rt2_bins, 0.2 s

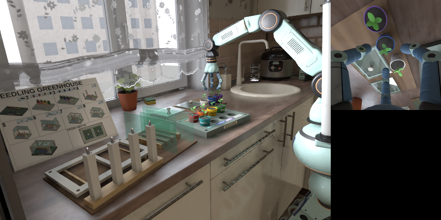R 570 43 123, 0 0 -100, -60 80 0, 64, tips 0 -40 146, 35 20 146, -35 20 147. Base. Camera -251 1159 397, 72 -63 -28, -67 -74 -7

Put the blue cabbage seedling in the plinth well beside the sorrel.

0 128 128 119 128 128 128 140 128 128 128 128 128 128 128 128 128 128 128 128
